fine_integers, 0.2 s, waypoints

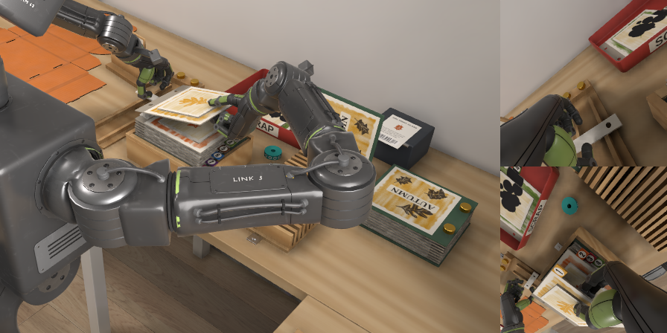R 467 -67 942, 2 98 -17, 2 -17 -98, 2, tips 15 37 124, 23 54 125, 6 53 125, -10 43 56, -22 42 51. L 577 204 811, 0 0 -100, -100 0 0, 18, tips 17 -23 107, 17 -70 107, 6 -44 74, -10 -40 66, -21 -40 59. Base. Camera -381 -716 1632, 66 43 -62, 59 -80 7
46723,-6685,94210,-17463,-56,-315,162,1466,3723,12433,2322,5434,12535,576,5336,12504,-1025,4298,5614,-2188,4170,5087,57748,20412,81098,-22214,22203,-41,1839,1703,-2336,10666,1692,-6987,10736,582,-4364,7411,-998,-4049,6591,-2122,-3955,5904,0,0,0

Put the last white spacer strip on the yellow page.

46631,-6649,93660,-17331,-169,-540,0,1490,5243,11865,2184,4734,12273,558,4499,12115,-1061,4246,5587,-2118,4091,5167,57834,20394,79796,-22219,22197,-43,1842,1764,-2284,10674,1688,-6975,10737,582,-4371,7428,-1002,-4052,6608,-2090,-3957,5904,14,0,0
